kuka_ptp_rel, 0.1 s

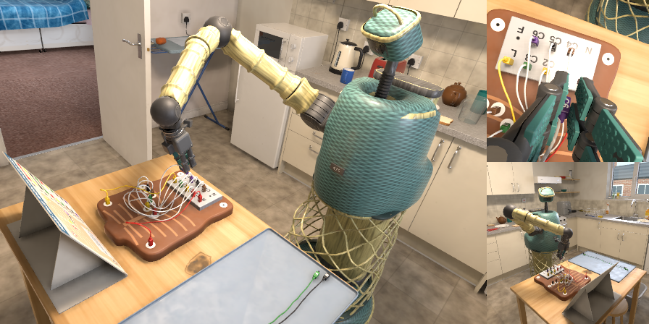R joints 134 42 39 101 -48 -88 31, 667 -298 211, -38 -3 -92, -10 99 1, 11. Torso joints 513. Base. Camera 1241 535 846, -61 -60 -51, -75 65 12

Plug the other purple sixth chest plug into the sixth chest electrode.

PTP_REL {A1 1.16, A2 2.12, A3 -0.72, A4 0.23, A5 -2.84, A6 1.95, A7 -0.99}
GRIP(6.1)
